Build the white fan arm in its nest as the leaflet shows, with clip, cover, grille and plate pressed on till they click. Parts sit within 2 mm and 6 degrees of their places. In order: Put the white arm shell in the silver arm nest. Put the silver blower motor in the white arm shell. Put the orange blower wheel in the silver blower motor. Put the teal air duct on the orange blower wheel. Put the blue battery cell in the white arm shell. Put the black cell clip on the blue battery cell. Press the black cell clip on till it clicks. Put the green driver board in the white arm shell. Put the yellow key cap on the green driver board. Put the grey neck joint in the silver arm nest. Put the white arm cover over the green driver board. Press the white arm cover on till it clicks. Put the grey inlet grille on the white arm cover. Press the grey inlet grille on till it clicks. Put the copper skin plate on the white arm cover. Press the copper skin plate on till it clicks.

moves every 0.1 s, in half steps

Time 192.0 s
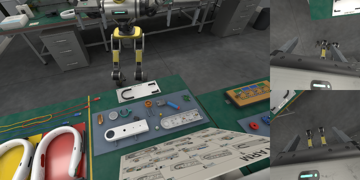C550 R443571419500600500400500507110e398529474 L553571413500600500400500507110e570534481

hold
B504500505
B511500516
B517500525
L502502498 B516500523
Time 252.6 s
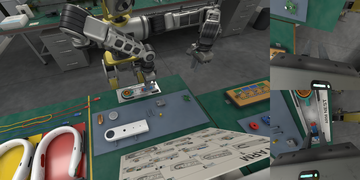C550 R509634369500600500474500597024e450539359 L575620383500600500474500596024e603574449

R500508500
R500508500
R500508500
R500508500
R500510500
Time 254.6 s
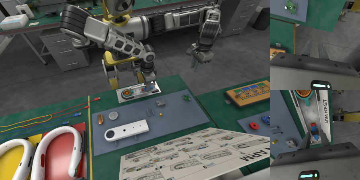C550 R509634369500600500474500597032e450540358 L575620383500600500474500596024e603574449

R500498500500500498476
hold
R500500500500500500500
hold
R500502500
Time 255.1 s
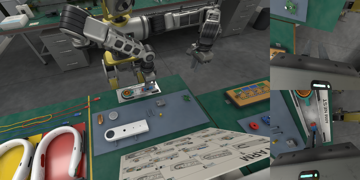C550 R509634369500600500474500597006e449540358 L575620383500600500474500596024e603574449

R500506500
R500512500
R500516500
R500520500
R500526500
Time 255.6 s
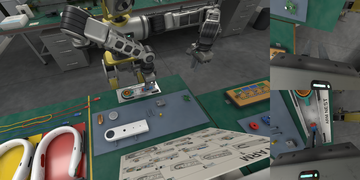C550 R509636369500600500474501597006e450540358 L574619383500600500474500596024e603574449

R500530500
R500532500
L502502498
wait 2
R500512500
R494494499
R473470492
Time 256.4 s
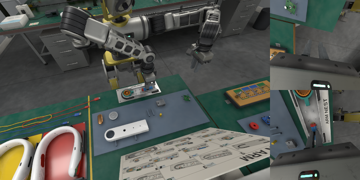C550 R509635369500600500474500597006e449540358 L575620383500600500474500596024e603574449

R446448484 L498498498500498500500
R420456477e413464498 L496502487500488498500
R403476470e403472499 L494508471500474500500
R397486470 L489514450500456500500
R395490469 L483518435502440500503
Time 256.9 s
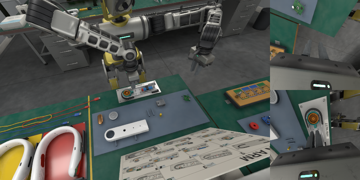C550 R487626362501600500474500597006e426533357 L573621377500600500456500590024e603571443

R395492469 L480520425512428504500e483458407
R397490470 L477522420521422507500
R397490470e378532509 L477524418527422506500
R397490470e368562508 L475526420529424506500
R397492470e367582514 L478526426530432502500
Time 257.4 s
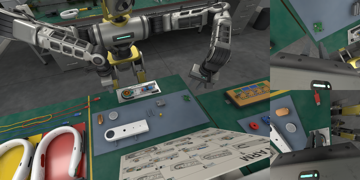C550 R459623354501600500474500597006e392540359 L567627356490598518409484538027e595563414

R395490469e377590529 L482528441528444500503
R396490467e389588543 L489530466518466500500
R396490467e406582554 L498528488
R401490470 L502516498500498500500
R409492473
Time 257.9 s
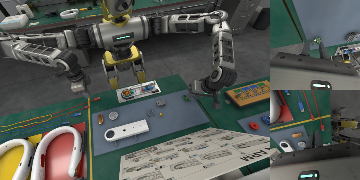C550 R431621345501600500474500596006e363563371 L565634347483594528402480509030e588566401

R430494478
R454494483 L500500500
R477496491
R492498497
hold
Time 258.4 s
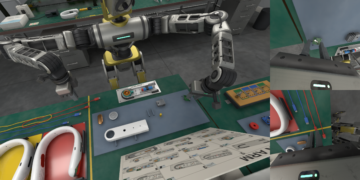C550 R420620342500600500474500597006e357570378 L565634347483595528402480509030e588566401

hold
hold
L497510504500500500493
L495520505
L495524507500500500493
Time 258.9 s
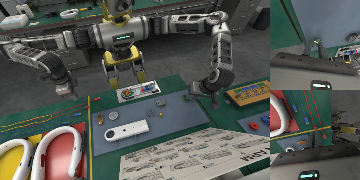C550 R420620342500600500474500597006e358569378 L564637348483595528402480509016e588567401

L497520506
L499512504
hold
hold
L500500500500500500494
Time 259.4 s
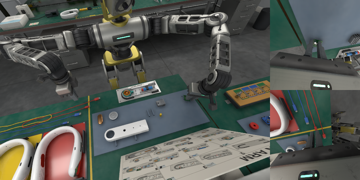C550 R420620342500600500474500597006e358569378 L564639349483595528402480509016e589568401

hold
L500500500500500500497
hold
L500500500500500500497
hold
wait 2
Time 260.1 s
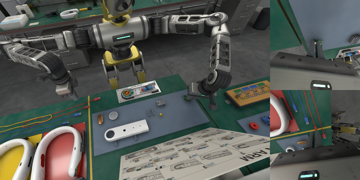C550 R420620342500600500474500597006e358569378 L564639349483595528402480509006e589568401

L499484496488498502500
L495470495479492505500
L475460503479474503500
L450460509484456500500
L427472516488438500500e513474538
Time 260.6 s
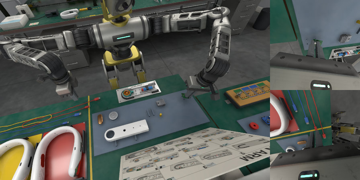C550 R420620342500600500474500597006e358569378 L558632349479597510402479494006e594565410

L412488522492426503500e506472529
L405496527499420504500
L405498527505420507500
L407500529511420508500
L407500531517422506500
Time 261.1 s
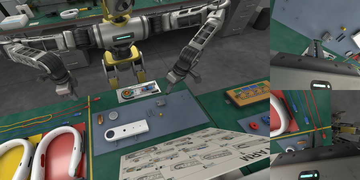C550 R420620342500600500474500597006e358569378 L533630356475597493431477431006e592558413

L407500531520424505500e459456460
L407500529520422505500e449452457
L409500532521422507500e442452456
L409502532521424507500
L415506529519430507500
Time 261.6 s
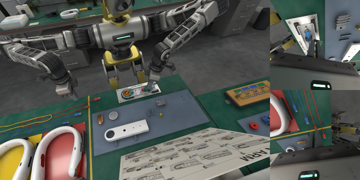C550 R420620342500600500474500597006e358569378 L510630363475597493488490401006e578545400

L426510526516438504500e416448468
L453518516510460503500e420446483
L481522505504482503500e443464492
L498516500e474484496
hold
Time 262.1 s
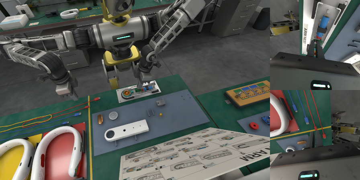C550 R420620342500600500474500597006e358569378 L497634368475597493527500404006e561535395

hold
L500500500
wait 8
L500502500500502500500
L498504500
L498508498500502500500
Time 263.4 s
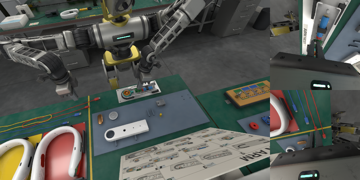C550 R420620342500600500474500597006e358569378 L497635368475596493525500403006e561535395

L500510500
L500510500
L500508500
L500506500
L500504500
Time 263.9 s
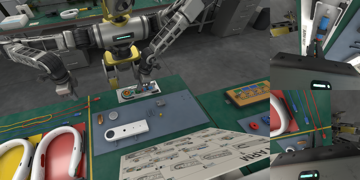C550 R420620342500600500474500597006e358569378 L497637367475596493525500403006e560536393

hold
L500502500
L500502500500500500504
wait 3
L500502500500500498510
L500502500500500498508
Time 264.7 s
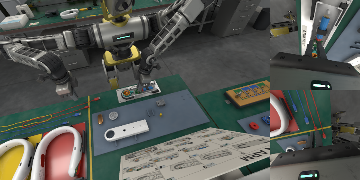C550 R420620342500600500474500597006e358569378 L497638368475597494525500403016e560536393

L500500500500500500500
hold
L500492500
L500478500
L508468487500500500503
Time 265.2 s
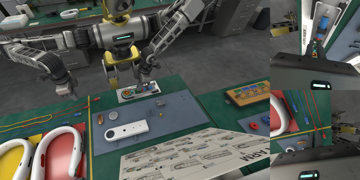C550 R420620342500600500474500597006e358569378 L497635367475597494525500403014e561536394

L521464465
L535472440501500496505e527516506
L545486425503500490500e509518491
L549496420504500484505
L552500418504500482500
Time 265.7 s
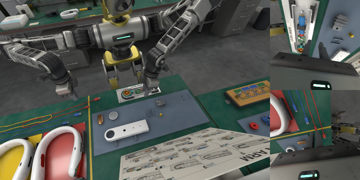C550 R420620342500600500474500597006e358569378 L507629352481598496525500403027e566540394

L552502416502500482505
L552502416502500482500
L549502422502500482504
L544506427502500484500
L534512444502500486500e484536471
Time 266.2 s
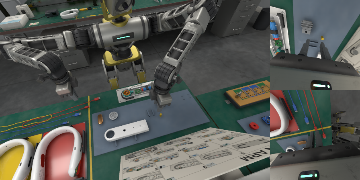C550 R420620342500600500474500597006e358569378 L521630330497600499525500403036e560548385

L518520470
L508518489
hold
hold
L500500500500500500500
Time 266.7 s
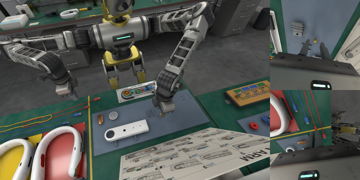C550 R420620342500600500474500597006e358570378 L523633326500600500525500403036e560552383

hold
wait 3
L500512500500500500486
L500524498
L500526498
L498520500
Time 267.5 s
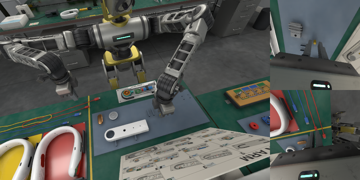C550 R420620342500600500474500597006e358570378 L523637326500600500525500403022e560554382

L498512500
L500504500
hold
L500500500500500500478
L500500500
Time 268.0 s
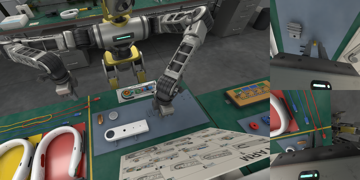C550 R420620342500600500474500597006e358570378 L523639326500600500525500403022e559555381

hold
hold
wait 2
L500486500
L497470504
L485462522
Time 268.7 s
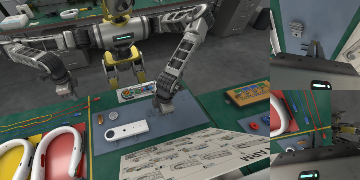C550 R420620342500600500474500597006e358570378 L523635327500600500525500403008e560553382

L472466543e499460520
L459476561
L449490574
L447498577
L445500577e482468514
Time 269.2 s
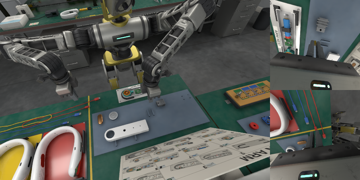C550 R420620342500600500474500597006e358569378 L510631345500600500525500403008e559544387

L445500577e476466511
L447500577e475470509
L452502572e473476508
L459506563e467476507
L470510542e465478505
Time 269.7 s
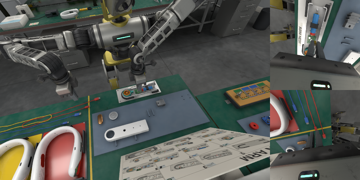C550 R420620342500600500474500597006e358570378 L497631363500600500525500403008e551535390

L485512522e469482504
L495510507e482492501
hold
hold
hold
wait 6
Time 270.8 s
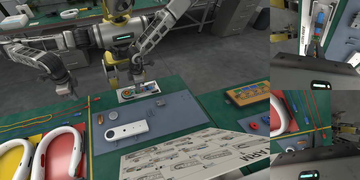C550 R420620342500600500474500597006e358569378 L496633365500600500525500403008e546533390

hold
L498502500
L498506502
L500508502
L500510500e492498499
L500512500e488498498
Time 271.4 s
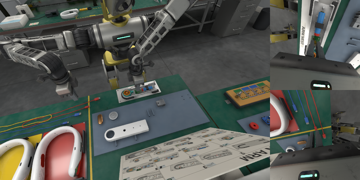C550 R420620342500600500474500597006e358569378 L495635365500600500525500403008e545533389

L500510500e490500499
L500512500e492502497
L500514500e493502495
L500516500e491502495
L500518500e491504495
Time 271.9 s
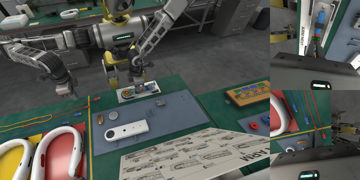C550 R420620342500600500474500597006e358569378 L495636365500600500525500403008e543533389

Le491506493
hold
hold
hold
L500510500
L500502500
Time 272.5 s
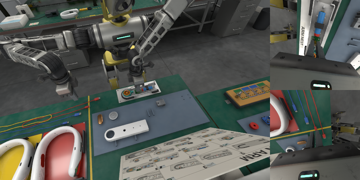C550 R420620342500600500474500597006e358569378 L495636365500600500525500403008e543533389

L500500500
L500500500500500500510
L500500500500500500509
hold
hold
L500496500
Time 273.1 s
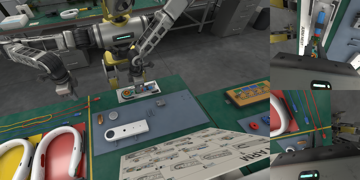C550 R420620342500600500474500597006e358569378 L495636365500600500525500403017e543533389

L500486500
L505474497500500500510
L527472482
L553478465500500500517
L569488453
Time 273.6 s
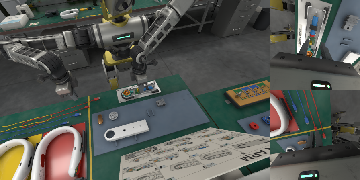C550 R420620342500600500474500597006e358569378 L501630361500600500525500403040e550532392

L576496450500500500513
L578500448500498500500
L578502448500498500510e539520507
L573506452
L562510458e535528499
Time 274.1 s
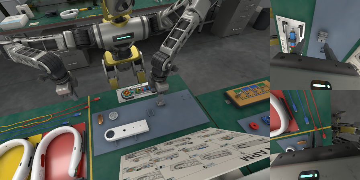C550 R420620342500600500474500597006e358570378 L522630348499600500526500403063e563538394

L538516473e527530494
L516522488e516526490
L504514499e507514493
L500504500
hold
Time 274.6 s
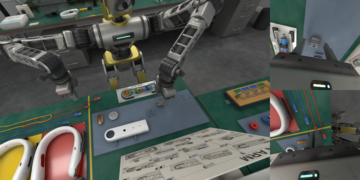C550 R420620342500600500474500597006e358569378 L527634344500600500526500403063e568543393

hold
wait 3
L500512500500500500493
L500524498e505520491
L500526498e510526489
L500520498500500500494e509522493
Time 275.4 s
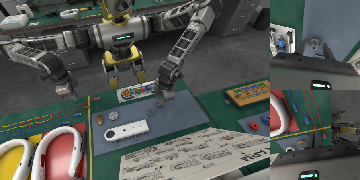C550 R420620342500600500474500597006e358569378 L527638344500600500526500403056e569547391

L500512500e505512497
hold
hold
L500500500500500500493
hold
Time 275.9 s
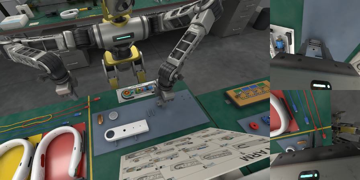C550 R420620342500600500474500597006e358570378 L527639344500600500525500403043e569548391

L500500500500500500493
hold
L500500500500500500493
hold
hold
L500500500500500500504
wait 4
L500484500
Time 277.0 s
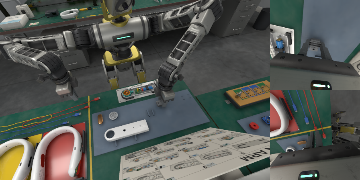C550 R420620342500600500474500597006e358570378 L527639344500600500525500403037e569548391

L499470504
L498464528
L496466558
L495476580
L494490590e516468543
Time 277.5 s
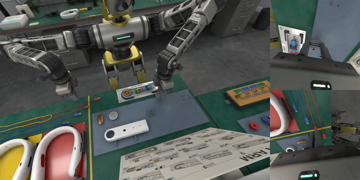C550 R420620342500600500474500597006e358570378 L526631355500600500525500403037e573542399

L494500590
L493504580
L494510556
L498512530
L498508512
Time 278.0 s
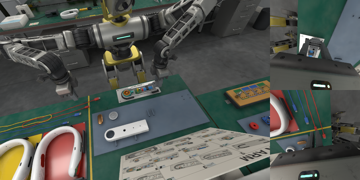C550 R420620342500600500474500597006e358569378 L525632373500600500526500403037e575538405

L499502504
hold
hold
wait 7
L500502500
L500506500
